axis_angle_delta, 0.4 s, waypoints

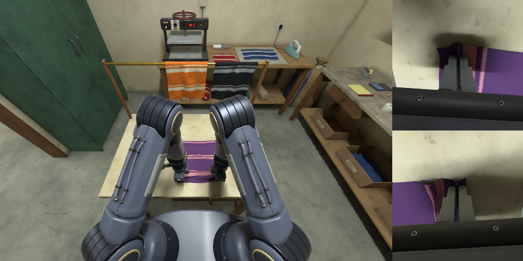R 373 -118 814, 0 0 -100, -100 1 0, 3. L 372 81 814, 0 0 -100, 100 0 0, 3. Base. Head 0 50. Camera 49 0 1599, 64 0 -77, 0 -100 0

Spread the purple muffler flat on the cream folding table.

right position: 0.3 0.0 0.6; rotation: 0.02 -1.00 0.00 0.9; gripper: 0.6
left position: 0.4 0.0 0.5; rotation: -0.02 -1.00 0.00 1.0; gripper: 0.5
base: 0.0 0.0 0.0
head: 0.1 0.0
